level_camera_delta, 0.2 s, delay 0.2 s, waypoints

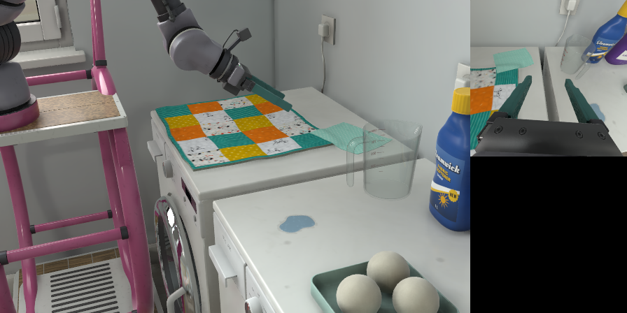R 87 406 1162, 82 57 7, 12 -4 -99, 70. Camera 1442, -2 42 91, 100 4 0

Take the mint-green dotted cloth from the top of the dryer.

R572538566500493501500
